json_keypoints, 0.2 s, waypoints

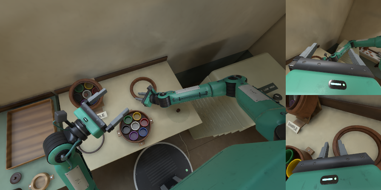R 590 -58 57, 68 45 -58, 55 -83 0, 32. L 468 109 443, 29 -96 -7, -95 -29 13, 110. Camera 279 116 871, 34 -23 -91, -50 -86 3
{"right": {"points": [508.6, -112.5, 126.0, 575.6, -36.5, 56.5, 604.7, -80.1, 56.6]}, "left": {"points": [433.8, 223.8, 451.6, 406.5, 90.1, 451.8, 529.6, 128.2, 434.3]}}

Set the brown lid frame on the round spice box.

{"right": {"points": [511.5, -109.0, 107.9, 578.2, -32.9, 38.4, 607.3, -76.5, 38.4]}, "left": {"points": [433.2, 223.4, 451.8, 406.0, 89.7, 452.0, 529.1, 127.7, 434.6]}}
